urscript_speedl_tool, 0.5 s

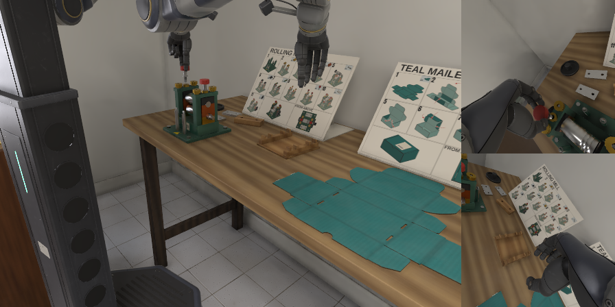R 184 165 833, 0 100 0, 27 0 96, 44, tips 15 17 124, 22 76 126, 4 76 126, -13 76 121, -27 78 109. L -158 185 1162, 0 100 0, 23 0 -97, 23, tips 15 -27 124, 24 -64 126, 6 -66 125, -10 -42 56, -22 -42 51. Base. Camera 411, 0 41 91, 100 0 0

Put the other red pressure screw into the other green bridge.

speedl(in_tool([0.000, 0.000, 0.000, 0.00, 0.00, 0.00]), a=5) # right
rq_move(139) # right
set_thumb([0.000, 0.000, 0.000]) # right
set_index([0.000, 0.000, 0.000]) # right
set_middle([0.000, 0.000, 0.000]) # right
set_ring([0.000, 0.000, 0.000]) # right
set_little([0.000, 0.000, 0.000]) # right
speedl(in_tool([0.001, -0.001, 0.001, 0.00, 0.00, 0.00]), a=5) # left
rq_move(233) # left
set_thumb([0.000, 0.000, 0.000]) # left
set_index([0.000, 0.000, 0.000]) # left
set_middle([0.000, 0.000, 0.000]) # left
set_ring([0.000, 0.000, 0.000]) # left
set_little([0.000, 0.000, 0.000]) # left
set_base([0.000, 0.000, 0.000])
